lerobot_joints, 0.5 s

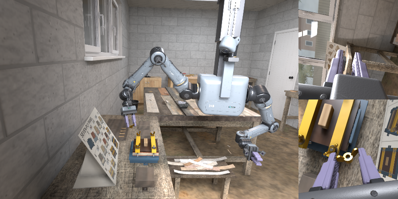R joints 152 32 101 110 60 32 -83, 260 -601 157, 40 28 -87, 58 -81 1, 38. L joints -29 35 -54 127 61 8 -87, 327 171 19, 100 0 -1, -1 -1 -100, 20. Torso joints 318. Base. Camera 1318 -353 597, -96 -12 -24, -13 99 3
{"right_j1.pos": 152.1, "right_j2.pos": 31.9, "right_j3.pos": 100.9, "right_j4.pos": 110.1, "right_j5.pos": 59.9, "right_j6.pos": 32.0, "right_j7.pos": -83.4, "right_grip.pos": 40, "left_j1.pos": -29.3, "left_j2.pos": 34.7, "left_j3.pos": -54.1, "left_j4.pos": 127.4, "left_j5.pos": 61.3, "left_j6.pos": 7.8, "left_j7.pos": -86.8, "left_grip.pos": 21, "t1.pos": 318.2, "forward.pos": 0.0, "left.pos": 0.0, "turn_left.pos": 0.0}

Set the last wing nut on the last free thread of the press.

{"right_j1.pos": 154.2, "right_j2.pos": 36.5, "right_j3.pos": 114.7, "right_j4.pos": 118.4, "right_j5.pos": 67.7, "right_j6.pos": 22.5, "right_j7.pos": -83.2, "right_grip.pos": 30, "left_j1.pos": -29.3, "left_j2.pos": 34.8, "left_j3.pos": -54.1, "left_j4.pos": 127.5, "left_j5.pos": 61.3, "left_j6.pos": 7.7, "left_j7.pos": -86.9, "left_grip.pos": 21, "t1.pos": 317.8, "forward.pos": -0.1, "left.pos": 0.0, "turn_left.pos": 0.0}
